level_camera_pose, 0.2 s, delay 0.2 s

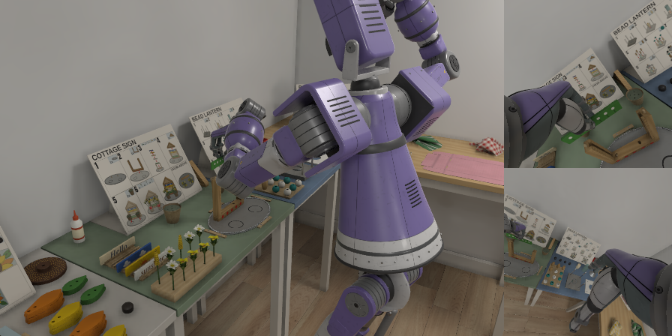R 369 211 1530, 0 100 0, -68 0 73, 96, tips 15 -12 123, 21 106 124, 4 106 125, -13 107 122. L -102 563 1449, -10 99 6, 85 12 -51, 1, tips 15 -39 125, 22 -56 126, 3 -55 126, -10 -40 66. Base. Camera 799, 0 39 92, 100 0 0
R592553633500600500432500573096t500500500i500500500m500500500r500500500 L474641612490599506585512449001t500500500i500500500m500500500r500500500 B500500500

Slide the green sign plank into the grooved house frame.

L479647617490599506585512449000t501488496i499506498m501506497
